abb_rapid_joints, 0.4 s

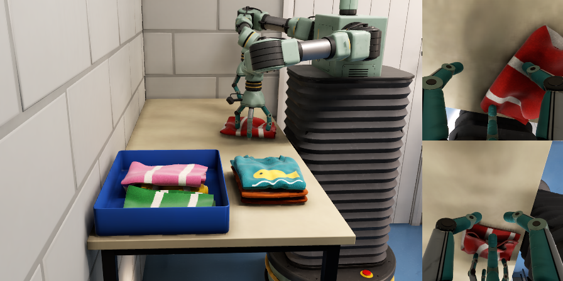R joints 102 44 -110 134 -119 89 92, 359 -181 109, 1 1 -100, -87 49 0, 46, tips 0 -31 147, 27 16 146, -27 16 146. L joints 88 24 -106 122 -129 92 26, 377 68 40, 0 0 -100, 69 -72 0, 115, tips 0 66 147, 57 -33 146, -57 -33 146. Torso joints 326. Base. Camera 652 1603 506, -8 -95 -31, -100 8 1
T_ROB_R: MoveAbsJ [102.0,44.0,-110.4,134.3,-119.0,89.4,92.4], vmax, fine, tool0;
T_ROB_R: g_MoveTo 46.4;
T_ROB_R: Set_thumb [0.0,-30.9,146.7];
T_ROB_R: Set_index [27.1,15.5,146.4];
T_ROB_R: Set_middle [-27.2,16.0,146.3];
T_ROB_L: MoveAbsJ [87.6,24.0,-105.9,121.5,-128.7,91.8,25.5], vmax, fine, tool0;
T_ROB_L: g_MoveTo 115.4;
T_ROB_L: Set_thumb [0.0,65.9,146.8];
T_ROB_L: Set_index [57.0,-32.6,146.4];
T_ROB_L: Set_middle [-56.6,-32.9,146.5];
Set_torso [325.8];
Set_base [0.0,0.0,0.0];

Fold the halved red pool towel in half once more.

T_ROB_R: g_MoveTo 46.8;
T_ROB_R: Set_thumb [0.0,-30.6,146.8];
T_ROB_R: Set_index [27.1,15.4,146.5];
T_ROB_R: Set_middle [-26.9,15.9,146.2];
T_ROB_L: MoveAbsJ [87.3,22.7,-105.8,121.2,-129.0,92.1,26.5], vmax, fine, tool0;
T_ROB_L: g_MoveTo 116.0;
T_ROB_L: Set_thumb [0.0,66.1,146.8];
T_ROB_L: Set_index [57.7,-32.8,146.9];
T_ROB_L: Set_middle [-57.6,-32.6,147.0];
Set_base [0.0,0.1,0.0];
